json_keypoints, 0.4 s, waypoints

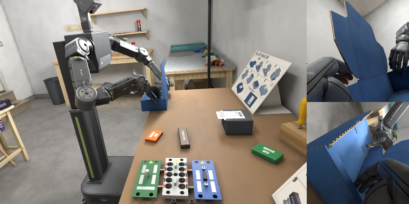R 443 -110 924, 49 -2 -87, 1 100 -2, 34, tips 12 16 104, 18 63 105, 3 63 105, -10 63 102, -23 65 92. L 486 129 911, -1 -88 -48, -42 44 -79, 81, tips 14 8 104, 18 -90 104, 3 -89 106, -10 -90 102, -23 -87 86. Base. Camera 619 -1187 1360, -16 91 -38, 99 14 -10
{"right": {"points": [384.2, -107.2, 1028.5, 442.4, -136.6, 924.3, 443.2, -82.6, 923.4], "thumb": [12.3, 16.1, 104.2], "index": [17.9, 62.6, 105.4], "middle": [3.2, 62.9, 105.4], "ring": [-10.4, 63.4, 102.1], "little": [-23.1, 65.0, 91.8]}, "left": {"points": [487.5, 233.7, 968.4, 465.1, 150.7, 870.7, 507.6, 106.4, 950.4], "thumb": [13.8, 7.9, 104.1], "index": [17.7, -90.1, 103.8], "middle": [3.2, -89.3, 105.5], "ring": [-10.5, -89.9, 101.7], "little": [-23.1, -86.9, 86.3]}, "base": [0.0, 0.0, 0.000]}

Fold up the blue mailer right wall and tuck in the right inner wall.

{"right": {"points": [405.1, -99.8, 1066.9, 423.5, -132.3, 948.8, 429.6, -71.3, 948.9], "thumb": [12.2, 12.5, 104.2], "index": [17.9, 66.2, 105.4], "middle": [3.2, 66.6, 105.4], "ring": [-10.4, 67.1, 102.1], "little": [-23.1, 68.7, 91.8]}, "left": {"points": [487.5, 233.3, 964.4, 466.5, 150.4, 866.3, 507.5, 105.9, 946.8], "thumb": [-3.1, 19.1, 97.1], "index": [17.8, -89.4, 103.7], "middle": [3.3, -89.5, 105.5], "ring": [-10.4, -90.1, 101.6], "little": [-23.4, -87.8, 85.2]}, "base": [-0.1, 0.7, 0.000]}
